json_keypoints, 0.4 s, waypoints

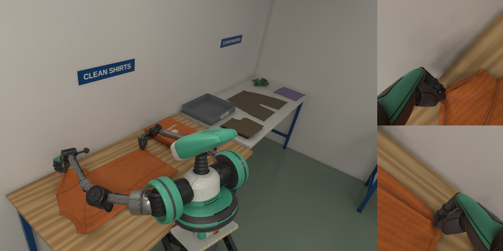R 746 -79 832, 0 1 -100, 97 23 0, 0, tips 15 37 125, 22 51 126, 6 49 126, -12 47 122, -28 49 109. L 727 434 863, 2 8 -100, -100 -8 -3, 0, tips 15 -41 125, 21 -54 127, 3 -49 126, -13 -47 122, -28 -49 109. Base. Camera -589 691 1964, 65 -57 -51, -60 -79 11
{"right": {"points": [745.4, -80.7, 952.1, 735.8, -81.2, 832.1, 755.2, -76.6, 832.1], "thumb": [15.5, 37.5, 125.2], "index": [21.5, 51.1, 125.9], "middle": [6.2, 49.2, 125.6], "ring": [-12.4, 47.3, 122.0], "little": [-27.8, 49.4, 109.4]}, "left": {"points": [723.9, 424.1, 982.7, 716.5, 432.9, 862.8, 736.5, 434.4, 863.4], "thumb": [14.6, -40.7, 125.3], "index": [21.2, -53.9, 126.7], "middle": [2.5, -49.4, 126.5], "ring": [-12.9, -47.1, 121.6], "little": [-27.9, -49.4, 108.9]}, "base": [0.0, 0.0, 0.000]}

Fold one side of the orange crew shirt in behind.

{"right": {"points": [745.4, -80.7, 951.9, 735.6, -81.3, 831.9, 755.4, -76.6, 832.0], "thumb": [19.3, 71.9, 108.5], "index": [18.8, 30.6, 116.0], "middle": [4.8, 40.4, 120.7], "ring": [-12.4, 47.8, 122.0], "little": [-27.8, 49.6, 109.3]}, "left": {"points": [723.3, 423.8, 984.0, 715.1, 432.4, 864.1, 735.7, 433.9, 864.6], "thumb": [19.0, -74.6, 108.0], "index": [19.2, -32.7, 117.3], "middle": [4.9, -38.5, 120.3], "ring": [-12.9, -47.0, 121.6], "little": [-27.8, -50.0, 108.9]}, "base": [0.2, -0.2, 0.000]}
